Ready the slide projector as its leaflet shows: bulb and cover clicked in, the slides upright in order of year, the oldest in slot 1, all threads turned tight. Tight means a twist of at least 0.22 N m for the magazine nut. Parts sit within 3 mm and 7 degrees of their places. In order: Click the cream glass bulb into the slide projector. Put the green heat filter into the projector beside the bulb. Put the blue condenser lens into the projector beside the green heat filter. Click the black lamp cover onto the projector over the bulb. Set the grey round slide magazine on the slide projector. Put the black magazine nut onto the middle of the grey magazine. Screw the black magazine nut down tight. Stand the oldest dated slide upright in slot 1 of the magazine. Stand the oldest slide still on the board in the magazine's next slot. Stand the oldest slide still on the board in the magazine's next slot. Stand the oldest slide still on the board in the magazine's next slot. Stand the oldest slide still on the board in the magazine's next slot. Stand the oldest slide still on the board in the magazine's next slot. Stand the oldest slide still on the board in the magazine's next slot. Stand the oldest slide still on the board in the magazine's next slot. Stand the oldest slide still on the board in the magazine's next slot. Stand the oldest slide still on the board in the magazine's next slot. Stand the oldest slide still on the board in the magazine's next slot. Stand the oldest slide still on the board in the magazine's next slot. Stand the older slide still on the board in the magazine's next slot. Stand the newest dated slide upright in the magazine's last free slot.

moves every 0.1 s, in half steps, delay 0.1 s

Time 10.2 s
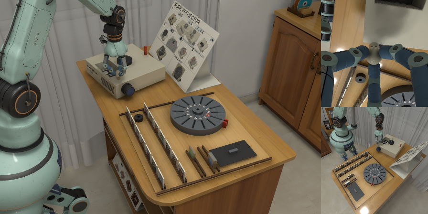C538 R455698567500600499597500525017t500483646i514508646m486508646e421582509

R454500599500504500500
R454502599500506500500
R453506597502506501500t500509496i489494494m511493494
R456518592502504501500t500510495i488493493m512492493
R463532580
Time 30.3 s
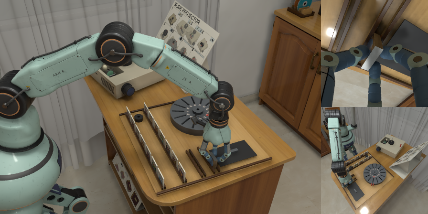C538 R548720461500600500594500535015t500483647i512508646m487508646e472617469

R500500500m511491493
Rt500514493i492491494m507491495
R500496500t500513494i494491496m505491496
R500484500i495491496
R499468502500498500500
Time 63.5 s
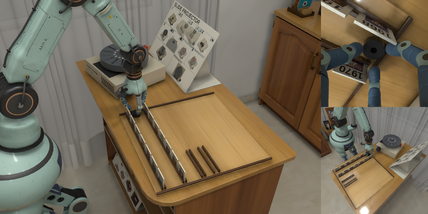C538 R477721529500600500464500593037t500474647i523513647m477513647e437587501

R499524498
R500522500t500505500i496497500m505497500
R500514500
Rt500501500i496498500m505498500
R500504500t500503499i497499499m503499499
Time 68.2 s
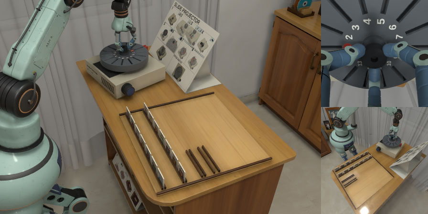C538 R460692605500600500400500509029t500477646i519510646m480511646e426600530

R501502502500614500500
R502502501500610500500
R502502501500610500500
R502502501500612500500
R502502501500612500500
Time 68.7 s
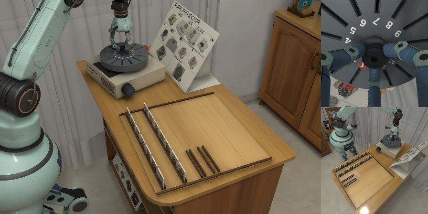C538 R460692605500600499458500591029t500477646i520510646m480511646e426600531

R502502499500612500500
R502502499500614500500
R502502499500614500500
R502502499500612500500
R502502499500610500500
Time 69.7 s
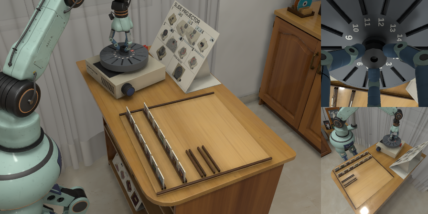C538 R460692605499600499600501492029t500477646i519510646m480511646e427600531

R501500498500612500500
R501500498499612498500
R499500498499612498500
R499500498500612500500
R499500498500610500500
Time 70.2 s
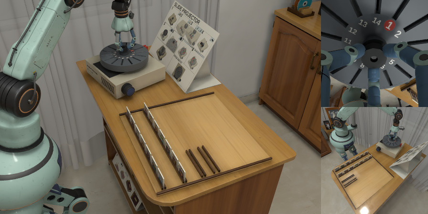C538 R461692605499600500543500410029t500477646i519510646m480510646e427600531

R499500498499602498500
R500500500499566498500
R500500500500524500500
hold
R500500500500500500500
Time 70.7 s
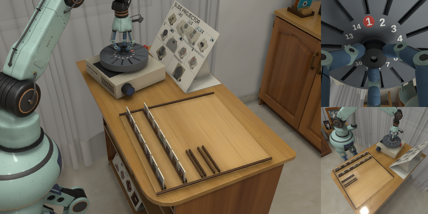C538 R461692605500600500495500400030t500477646i519511646m479511646e427600531

Rt500508497i491496496m510493496
R498502501t500503499i497499499m503498499
Rt500499500i501501500m499500500
Rt500497500i502501500m497501500
R500502500500492500500t500496500i503502500m496502500
R500502500500454500500
R500500500500412500500i502502500
R500500500500392500500t500499500i502502500m499501500
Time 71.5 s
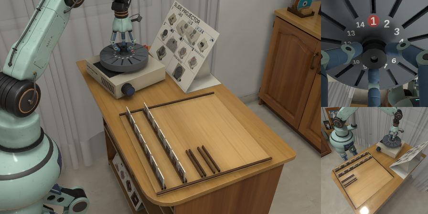C538 R460693605500600500528500404038t500472646i523513646m475513646e427600531

R500500500500390500500t500499500i502501500m500501500
R500500500500390500500m500501500
R500500500500388500500t500499500
R500500500500388500500i501501500
R500500500498388501500
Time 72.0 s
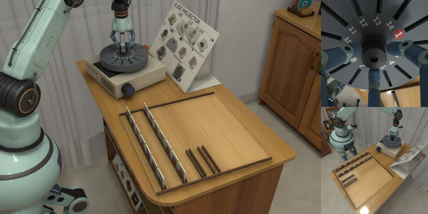C538 R460693605500600500597500476041t500471646i524514646m475514646e426600531

R500500500498388501500
R500500500501388502500
R500500500501388502500
R500500500500388500500
R500500500500388500500
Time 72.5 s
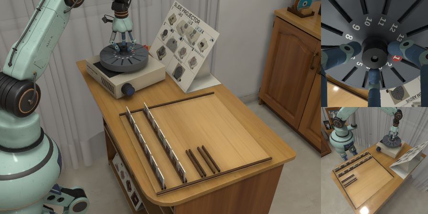C538 R460693605500600500569501572042t500471646i525515646m475514646e427600531

R500500500500388500500
R500500500498388501500
R500500500498388501500
R500500500500388500500
R500500500500388500500
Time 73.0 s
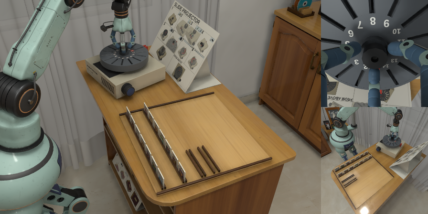C538 R460693605500600499472501596042t500471646i525515646m475514646e427600531

R500500500500388500500
R500500500500388500500
R500500500500388500500
R500500500500388500500
R500500500500388500500
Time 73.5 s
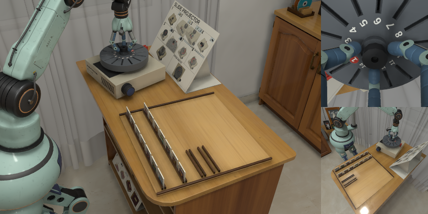C538 R460693605500600500403500524042t500471646i525515646m475514646e426600531

R500500500500388500500t500505500i496498500m505498500
R500500500500388500500t500504500i498498500m502499500
R500500500500396500500t500506498i493496498m508496497
R500500500500434500500t500503500i497498500m503498500
R500500500500476500500t500503501i498499501m503498501
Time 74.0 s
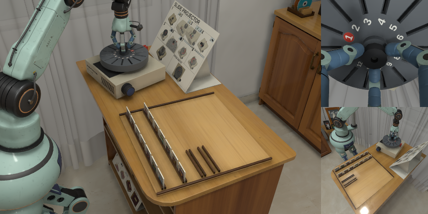C538 R460693605500600500421499439032t500476646i521512645m479511646e427600531

Rt500504499i495497498m506497498
R500500500500508500500t500512494i485491492m517491491
R500500500500548500500t500519490i476486485m525486484
R500500500500588500500m524487485
R500498500500608500500i477488487
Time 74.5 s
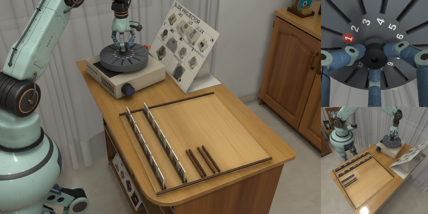C538 R460693605500600500406499467028t500478645i520510645m481511645e427600531

R500498500500612500500i477489487m523486486
R500498500500614500500
R500498500500612500500
R500498500500612500500
R500498500500610500500
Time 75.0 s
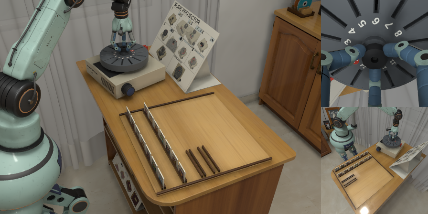C538 R460693605500600500424500565028t500478645i520510645m481512645e427600531

R500498500500612500500
R500498500500612500500
R500498500500612500500i476490487m522485486
R500498500500610500500
R502498499500612500500
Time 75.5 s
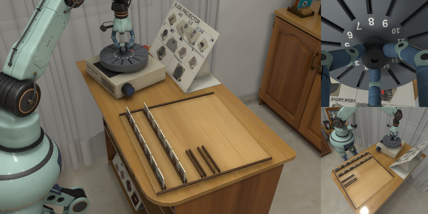C538 R460693605499600499518501598028t500478645i520510645m481511645e427600531

R502498499500614500500
R502498499500612500500
R502498499500610500500
R502496499500612500500
R502496499499612498500
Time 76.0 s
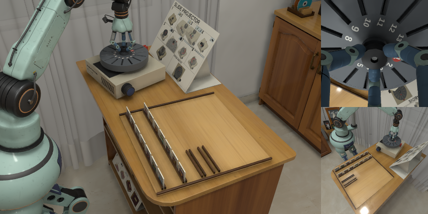C538 R460693605499600499594501533028t500478645i519510645m481511645e427600531

R502498499499612498500
R502496499500612500500i476491487
R501496498500612500500
R499496498499612498500
R499496498499612498500
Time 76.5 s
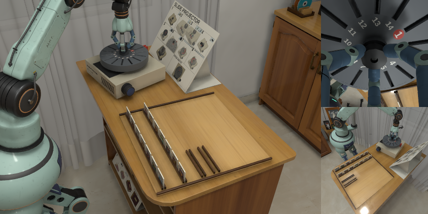C538 R460693605499600499576500435028t500478645i519511645m481511645e427600531

R499496498502612499500
R499496498502612499500
R500496500500604500500
R500496500500566500500
hold
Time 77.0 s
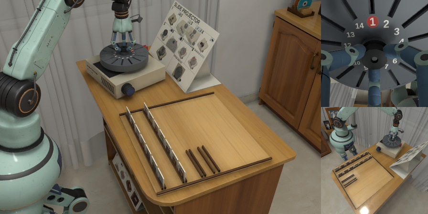C538 R461693605499600500496500400028t500478645i519511645m480511645e427600531

hold
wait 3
R498494499
R498492499
hold
hold
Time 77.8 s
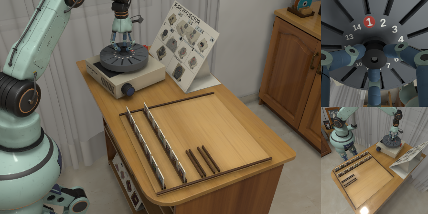C538 R461693605499600500495500400028t500478645i519511645m480511646e427600531

Rt500510496i487495494m514491493
R498494499t500501500i499499500m501499500
Rt500498500i501501500m498501500
R498496499500494500500t500497500i503502500m497502500
R500498500498454501500t500498499
R500502500498412501500
R500502500500392500500
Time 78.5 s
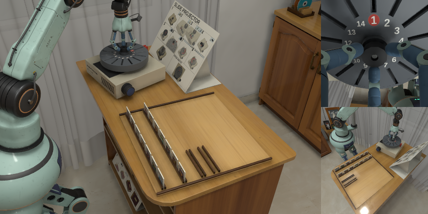C538 R460692605499600499528499404036t500474645i523513646m477513646e427600531

R499500498500388500500t500498501i501501500m498501500
R499500498500388500500i502501500
R500500500500390500500t500498501i502501501m498501500
R501500502500390500500t500498501
R500500500501388502500
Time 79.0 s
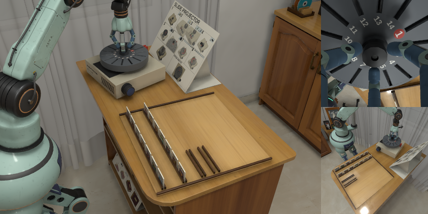C538 R460692605500600500597500476041t500472646i525514646m475514646e426600531

R500500500499388502500t500499500
R500500500500388500500m500501500
R500502500500388500500
R500500500500388500500
R500500500500388500500
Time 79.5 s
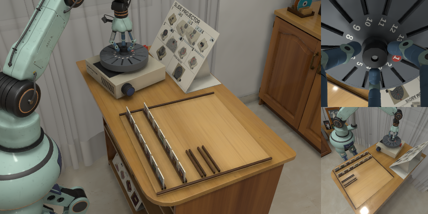C538 R460692605499600500569501572042t500471646i525514647m475515646e426600531

R500500500500388500500
R500500500500390500500
R500500500498390501500
R500500500498388501500
R500500500500386500500
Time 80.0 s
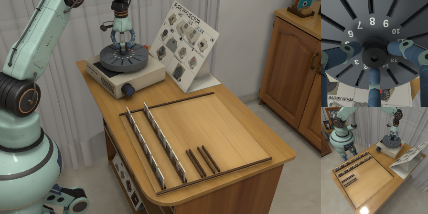C538 R460692605499600499473501596042t500471646i525514647m475515646e426600531

R500500500500388500500
R500500500500388500500
R500500500500388500500
R500500500500388500500
R500500500500388500500
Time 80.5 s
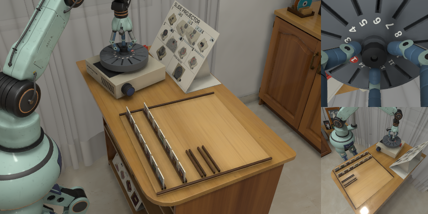C538 R460692605500600499403500524042t500471646i525514647m475515646e426600531

R500500500500388500500t500506500i495497500m504497500
R500500500500388500500t500503500i498499500m501499500
R500500500500396500500t500508497i489494496m510494496
R500500500500434500500t500505500i496498500m504498500
Rt500501501i501500501
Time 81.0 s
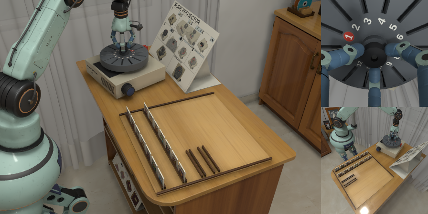C538 R460692605500600500421500439031t500476646i520513646m480512645e426600531

Rt500504499i494495498m505497499
R500500500500508500500t500512494i483489491m515491492
R500500500500546500500t500520489i474484483m524486485
R500500500500588500500t500519490i475485484
R500498500500608500500i476485485m522486487
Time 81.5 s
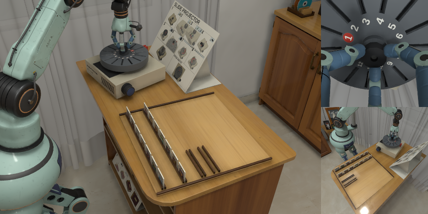C538 R460693605500600500406500467028t500478645i519512646m482512645e426600531

R500498500500612500500m521486487
R500498500500612500500
R500498500500612500500
R500498500500612500500
R500498500500612500500
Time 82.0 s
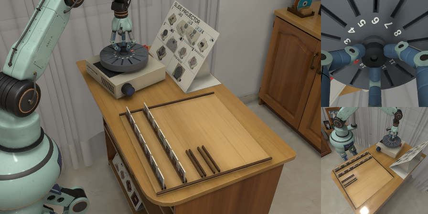C538 R460693605500600499424500565028t500478645i519511646m482512645e426600531

R499498498500612500500
R499498498500612500500
R499498498500612500500
R499498498500612500500
R499498498500612500500
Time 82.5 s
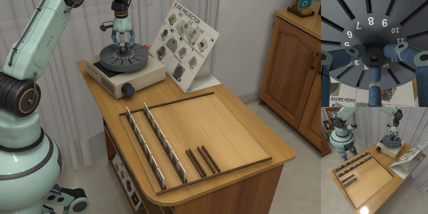C538 R460693605499600499518501598028t500478645i519512646m482512645e427600531

R499498498500612500500m520485486
R499498498500612500500
R499498498500612500500
R499496498500612500500
R498496499500612500500
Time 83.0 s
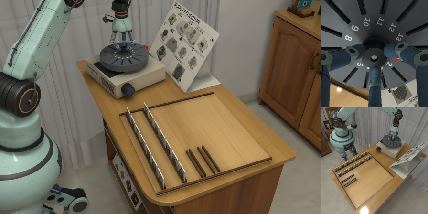C538 R460693605499600500594501534028t500478645i519512646m482512645e427600531

R498496499500612500500
R498496501499612498500
R498496501499612498500
R498496501500612500500
R498496501500612500500
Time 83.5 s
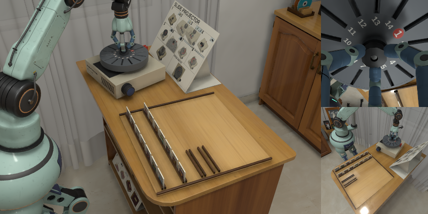C538 R460693605499600499577500436028t500478645i519512646m482512645e427600531

R498496501500614500500m520484487
R498496501500612500500
R500496500500604500500
R500496500499566498500
hold
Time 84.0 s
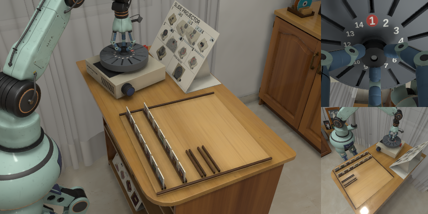C538 R460693605499600499496499400028t500478645i519512646m482511645e427600531

Rt500516493i480487488m517486489
Rt500512495i484490491m512488492
Rt500509497i488492494m510491495
R498498501t500503498i496497498m504497498
Rt500499500i501500500m500501500
Rt500497500i502501500m498502500
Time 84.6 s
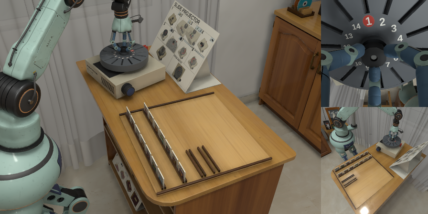C538 R460693605500600499495499400030t500476646i520512646m481512645e426600531

R500500500500492500500t500497500i502501500m497501500
R500500500500454500500
R500500500501412502500t500500499
R500502500501392502500i501501500m499501500
R500502500500390500500t500499500i502501500m498501500
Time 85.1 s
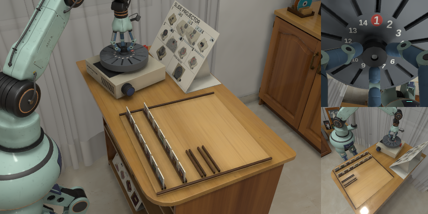C538 R460692605499600500538500408036t500474645i522513646m478513646e427600531

R500500500500390500500t500498501i503501500m498501501
R500500500500388500500t500497501m498501501
R502500499500388500500t500498501m498501501
R500500500500388500500
R500500500500388500500
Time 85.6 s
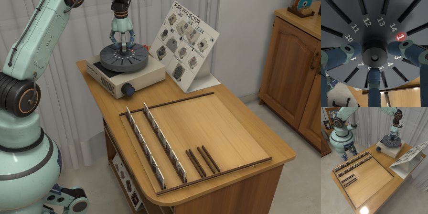C538 R460693605500600500599500486042t500471646i525514646m475514647e426600531

R500500500500388500500
R500500500498388501500
R500500500498388501500
R500500500501388502500
R500500500501388502500
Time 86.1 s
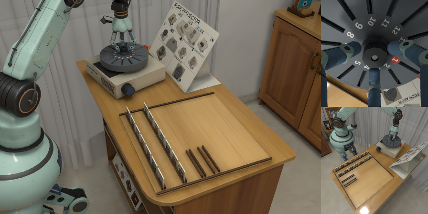C538 R460693605500600499562501579042t500471646i525514646m475515647e427600531

R500500500500388500500
R500500500500388500500
R500500500500388500500
R500500500500390500500
R500500500500388500500
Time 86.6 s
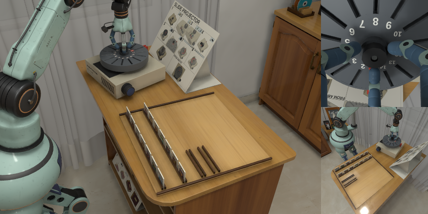C538 R460693605499600500463500593042t500471646i525514646m475515647e427600531

R500500500500386500500
R500500500500386500500
R500500500500388500500
R500500500500390500500
R500500500500388500500t500506500i496497500m505497500
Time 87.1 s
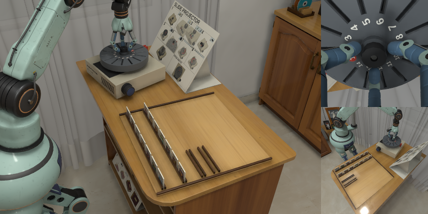C538 R460693605499600500401499514042t500471646i525514646m475515647e427600531

R500500500500388500500t500503499i498499499m503498499
R500500500500396500500t500508497i489494496m511493495
R500500500500436500500t500504500i497498500m504498500
R500500500500476500500t500500501i502501501m498501501
Rt500505498i494496497m508496497
